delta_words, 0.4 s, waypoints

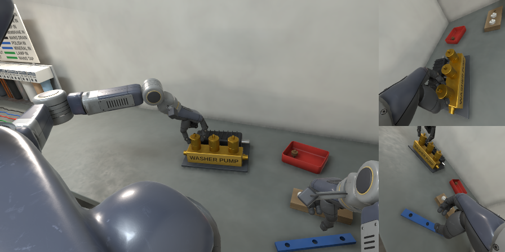R 247 498 374, 0 100 0, 0 0 100, 27, tips 15 26 124, 24 68 126, 6 68 125, -10 40 67, -21 39 60. L -33 491 733, 0 100 0, -93 0 -36, 31, tips 15 -24 124, 24 -70 126, 6 -70 125, -10 -41 57, -21 -40 52. Base. Camera 594, -6 51 86, 99 11 0

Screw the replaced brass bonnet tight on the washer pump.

R near 1 close 1t500500500i500500500m500500500r500500500l501500500 L down 1 near 1 cw 37 close 15t501490498i499505498m500507498r499499499l500498498 B500500500
